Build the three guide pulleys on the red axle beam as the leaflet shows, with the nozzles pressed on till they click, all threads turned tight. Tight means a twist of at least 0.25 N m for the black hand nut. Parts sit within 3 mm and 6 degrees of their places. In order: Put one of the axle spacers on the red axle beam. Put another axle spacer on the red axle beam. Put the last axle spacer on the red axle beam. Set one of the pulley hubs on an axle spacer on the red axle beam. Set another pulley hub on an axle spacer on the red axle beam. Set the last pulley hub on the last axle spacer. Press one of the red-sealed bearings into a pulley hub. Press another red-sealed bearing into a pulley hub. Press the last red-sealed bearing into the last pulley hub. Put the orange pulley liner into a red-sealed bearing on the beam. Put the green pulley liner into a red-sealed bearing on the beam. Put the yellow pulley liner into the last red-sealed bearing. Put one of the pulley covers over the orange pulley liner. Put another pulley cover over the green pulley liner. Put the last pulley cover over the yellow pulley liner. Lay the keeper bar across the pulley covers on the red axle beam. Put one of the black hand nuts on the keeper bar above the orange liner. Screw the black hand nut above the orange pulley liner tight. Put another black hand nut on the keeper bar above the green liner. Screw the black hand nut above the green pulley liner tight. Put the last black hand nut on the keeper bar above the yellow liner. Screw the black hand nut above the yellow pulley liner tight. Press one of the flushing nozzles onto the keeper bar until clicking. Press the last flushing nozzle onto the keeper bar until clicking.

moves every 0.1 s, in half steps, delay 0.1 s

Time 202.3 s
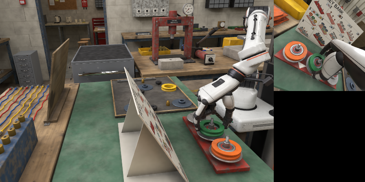C523 R569609425500600500401500487056t522514677i521619678m509564589r486560580l469559573e644519525

R499504502
hold
hold
R501498502t501520499i501480499r500501500
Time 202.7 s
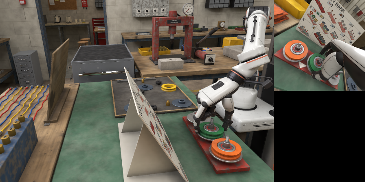C523 R569611425500600500401500487057t521514677i521620678m509564589r486560580l469559573e644519525

Rt500507500i500493500
Rt500499500i500501500r500499500
Rt500499500r500499500
Rt500498500i500502500
Rt500498500i500502500
Rt500495500i500505500m500499503r500500502l500499502
Rt500494500i500506500m500499508r500497504l500500504
Rt500496500i500504500m500499508r500498508l500499505
Rm500500509l501499504
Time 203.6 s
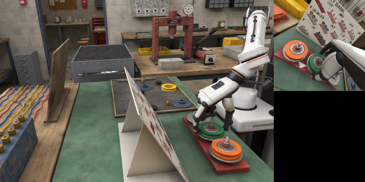C523 R569611425500600500401500487066t521507677i521626678m509563592r486559582l468559575e644519525

Rm500499508r500500504l502496505
Rm500500503r500500503l501497505
R500496500m500500504r500500503l501498504
R500476500m500500505r500500503
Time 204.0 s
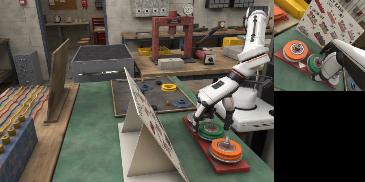C523 R569610426500600500401500487068t521506677i521628678m509562601r486557589l470555581e644519525

R502448501r500500503l500500502
R501418502r500500503
R499408512
R491424545500502500500
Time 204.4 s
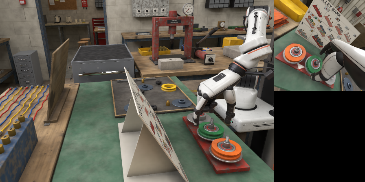C523 R569600425500600500401500487068t521506677i521628678m509562606r486557593l470555584e645518527

R485452581500506500500
R482480601500508500500m500500499
R480498607502508501500
R480508609502508499500
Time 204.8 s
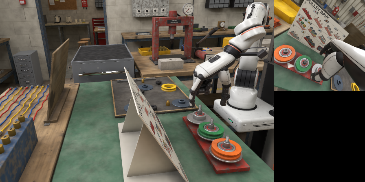C523 R566589440500600499400500490068t521506677i521628678m509562606r486557594l469555584e650515538

R482510607502510499500
R480510607502510501500
R480512607502512501500
R480512609502516501500
